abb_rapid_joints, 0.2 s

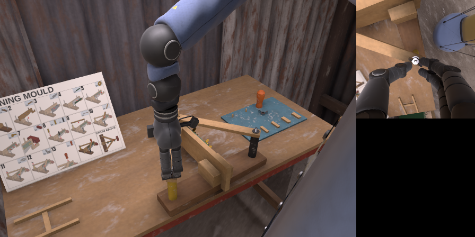R joints 101 26 -118 124 -65 -4 27, 577 -66 982, 0 1 -100, -93 38 0, 16, tips 0 -20 176, 15 19 178, -15 18 178. Torso joints 832. Base. Camera 58 247 1593, 67 -45 -59, -58 -82 -3
MoveAbsJ [101.2,26.3,-118.0,124.0,-64.8,-4.4,26.6], vmax, fine, tool0;
g_MoveTo 16.0;
Set_thumb [0.0,-20.1,176.3];
Set_index [15.2,18.7,177.8];
Set_middle [-15.2,18.1,177.9];
Set_torso [832.5];
Set_base [0.0,0.0,0.0];

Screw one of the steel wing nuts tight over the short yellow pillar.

MoveAbsJ [100.6,26.4,-118.0,123.7,-64.8,-5.0,28.7], vmax, fine, tool0;
g_MoveTo 16.1;
Set_thumb [0.0,-19.8,176.3];
Set_index [15.2,18.8,177.8];
Set_middle [-15.2,18.4,178.0];
